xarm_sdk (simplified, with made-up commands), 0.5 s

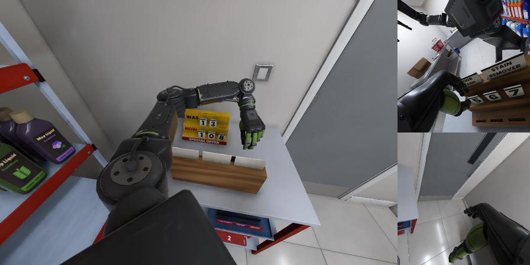R 406 -229 500, 0 0 -100, 100 0 0, 96, tips 15 -12 123, 21 106 124, 4 106 125, -13 107 122, -28 104 102. L 429 279 190, -9 -19 -98, 42 88 -21, 14, tips 15 -32 124, 23 -61 125, 6 -61 126, -10 -40 66, -21 -39 59. Base. Head 57 41. Camera 69 71 580, 41 63 -66, 84 -55 0
right.set_servo_cartesian([406.2, -228.7, 499.9, -179.9, 0.0, 90.0])
right.set_gripper_position(850)
right.move_thumb(14.9, -12.0, 123.1)
right.move_index(21.1, 105.6, 124.2)
right.move_middle(3.9, 106.3, 125.3)
right.move_ring(-12.6, 106.7, 121.6)
right.move_little(-28.2, 104.3, 102.2)
left.set_servo_cartesian([429.4, 278.6, 190.4, -167.8, 0.3, 154.3])
left.set_gripper_position(126)
left.move_thumb(15.2, -31.9, 124.2)
left.move_index(23.4, -61.1, 125.4)
left.move_middle(6.1, -61.1, 125.5)
left.move_ring(-9.7, -40.2, 65.8)
left.move_little(-21.0, -39.3, 59.3)
base.move(0.0, 0.0, 0.0)
head.move(56.8, 41.2)

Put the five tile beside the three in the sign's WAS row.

right.set_servo_cartesian([405.7, -229.4, 499.9, -179.9, 0.0, 89.9])
left.set_servo_cartesian([425.2, 255.4, 186.9, -167.6, -0.1, 136.2])
left.set_gripper_position(127)
left.move_thumb(15.3, -31.7, 124.2)
left.move_little(-21.5, -39.2, 58.9)
head.move(56.7, 41.2)
